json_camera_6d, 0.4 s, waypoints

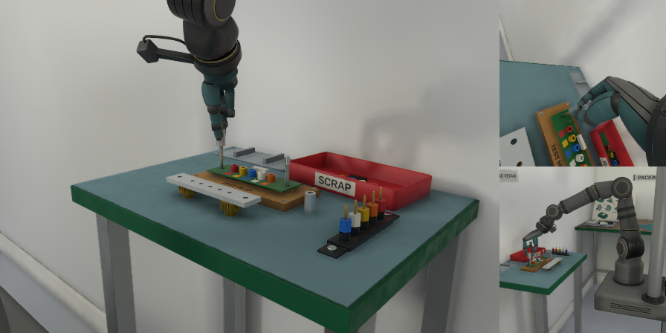R -44 -54 656, 0 94 33, 21 -33 92, 1, tips 13 31 104, 13 52 105, 5 38 53. Base. Camera 206, 0 -96 -27
{"arm": {"position": [-0.044, -0.054, 0.656], "rotation": [-0.977, -0.070, 0.202, 0.214, -0.325, 0.921], "gripper": 0.001, "thumb": [0.013, 0.031, 0.104], "index": [0.013, 0.052, 0.105], "middle": [0.005, 0.038, 0.053]}, "base": [0.000, 0.000, 0.000]}

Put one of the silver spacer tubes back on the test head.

{"arm": {"position": [-0.044, -0.043, 0.659], "rotation": [-0.977, -0.069, 0.202, 0.214, -0.326, 0.921], "gripper": 0.000, "thumb": [0.014, 0.042, 0.100], "index": [0.015, 0.042, 0.102], "middle": [0.005, 0.038, 0.053]}, "base": [0.000, 0.000, 0.000]}
